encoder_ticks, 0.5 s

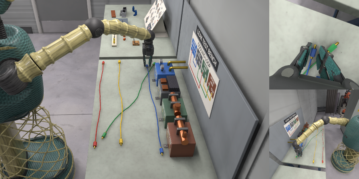R joints 113 -15 15 50 -6 -61 -53, 950 115 886, 1 5 -100, 97 -25 0, 26. Torso joints 591. Base. Camera 336 -1465 1938, 25 75 -61, 95 -30 1
3339,1874,2224,2622,1977,1355,1448,26,591,0,0,2048

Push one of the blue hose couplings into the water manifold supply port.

3333,1882,2222,2637,1972,1373,1438,30,591,0,0,2048
